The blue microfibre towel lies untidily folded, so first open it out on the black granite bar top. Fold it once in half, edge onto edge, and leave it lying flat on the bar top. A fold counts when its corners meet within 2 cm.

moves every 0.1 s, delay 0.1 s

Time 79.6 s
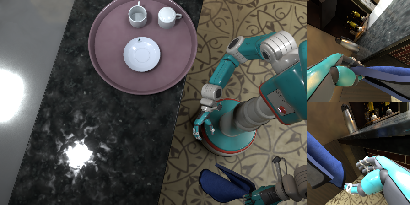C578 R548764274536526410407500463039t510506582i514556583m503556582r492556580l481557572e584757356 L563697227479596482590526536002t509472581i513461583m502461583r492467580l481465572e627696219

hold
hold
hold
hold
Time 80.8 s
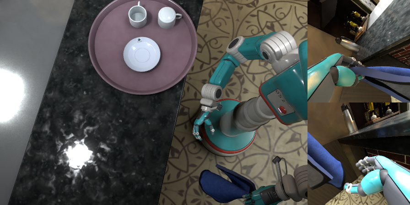C578 R548764274536526410407500463039t510506582i514556583m503556582r492556580l481557572e584757356 L563697227479596482590526536002t509472581i513461583m502461583r492467580l481465572e627696219

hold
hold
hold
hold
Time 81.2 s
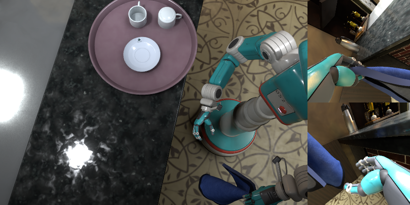C578 R548764274536526410407500463039t510506582i514556583m503556582r492556580l481557572e584757356 L563697227479596482590526536002t509472581i513461583m502461583r492467580l481465572e627696219

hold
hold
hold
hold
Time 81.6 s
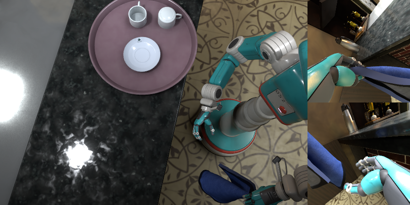C578 R548764274536526410407500463039t510506582i514556583m503556582r492556580l481557572e584757356 L563697227479596482590526536002t509472581i513461583m502461583r492467580l481465572e627696219

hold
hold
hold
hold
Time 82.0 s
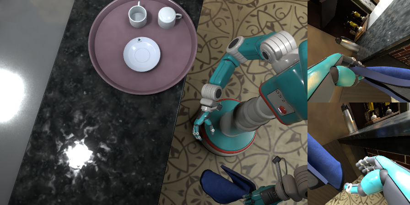C578 R548764274536526410407500463039t510506582i514556583m503556582r492556580l481557572e584757356 L563697227479596482590526536002t509472581i513461583m502461583r492467580l481465572e627696219

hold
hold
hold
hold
